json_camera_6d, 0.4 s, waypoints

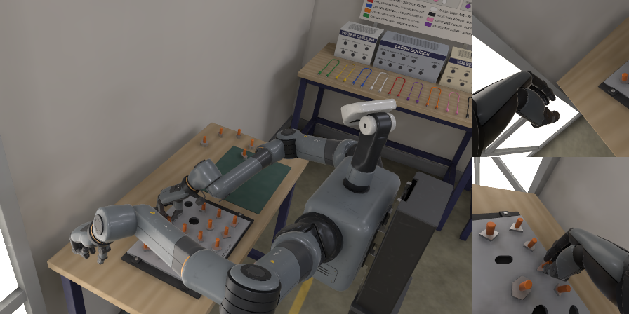R -221 200 1395, -13 80 58, -99 -13 -3, 5, tips 17 35 124, 24 56 125, 6 57 125, -14 43 57. L -357 248 1068, -11 81 58, 82 40 -41, 23, tips 17 -27 124, 25 -66 125, 6 -66 124, -13 -40 66. Base. Camera 1043, 10 -81 -58
{"right": {"position": [-0.221, 0.200, 1.395], "rotation": [-0.049, 0.581, -0.813, -0.991, -0.133, -0.035], "gripper": 0.005, "thumb": [0.017, 0.035, 0.124], "index": [0.024, 0.056, 0.125], "middle": [0.006, 0.057, 0.125], "ring": [-0.014, 0.043, 0.057]}, "left": {"position": [-0.357, 0.248, 1.068], "rotation": [0.559, -0.431, 0.708, 0.822, 0.397, -0.408], "gripper": 0.023, "thumb": [0.017, -0.027, 0.124], "index": [0.025, -0.066, 0.125], "middle": [0.006, -0.066, 0.124], "ring": [-0.013, -0.040, 0.066]}, "base": [0.000, 0.000, 0.000]}

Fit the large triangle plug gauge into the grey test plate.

{"right": {"position": [-0.220, 0.190, 1.388], "rotation": [-0.049, 0.581, -0.813, -0.991, -0.133, -0.035], "gripper": 0.017, "thumb": [0.017, 0.028, 0.123], "index": [0.025, 0.065, 0.124], "middle": [0.006, 0.064, 0.124], "ring": [-0.014, 0.042, 0.059]}, "left": {"position": [-0.357, 0.248, 1.068], "rotation": [0.559, -0.431, 0.708, 0.822, 0.397, -0.408], "gripper": 0.023, "thumb": [0.017, -0.027, 0.124], "index": [0.025, -0.066, 0.125], "middle": [0.006, -0.066, 0.124], "ring": [-0.013, -0.041, 0.066]}, "base": [0.000, 0.000, 0.000]}
